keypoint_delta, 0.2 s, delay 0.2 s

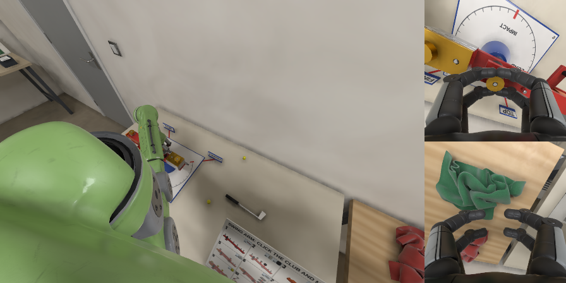R 653 654 -234, 0 100 0, -98 0 21, 28, tips 18 -22 130, 18 22 130, -18 22 130, -18 -22 130. L -272 687 466, -1 100 -1, -99 -1 12, 0, tips 19 7 130, 18 -5 130, -18 -6 130, -18 6 130. Base. Camera 849, 0 79 61, 100 0 0

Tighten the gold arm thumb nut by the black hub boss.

R500500501504500498495500500t500500500i500501500m500500500r500500500 L503486501492500501509500499t500507500i500492499m500492499r500507499 B500500500
